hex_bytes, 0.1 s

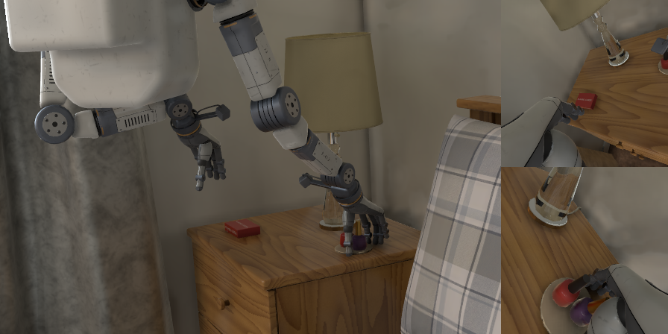R 218 582 1899, 0 100 1, 62 -1 79, 85, tips 15 -3 124, 21 96 126, 4 99 125, -12 96 122, -28 97 106. L -122 397 1885, 0 100 0, -38 0 -93, 96, tips 15 12 123, 21 -106 124, 4 -106 125, -13 -107 122, -28 -104 102. Camera 595, -1 19 98, 100 7 0

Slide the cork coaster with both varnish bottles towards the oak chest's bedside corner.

8067FB80480080080028B80081C808800800800800800800800800800800800800800800800800800800000800800800800800800800800800800800800800800800
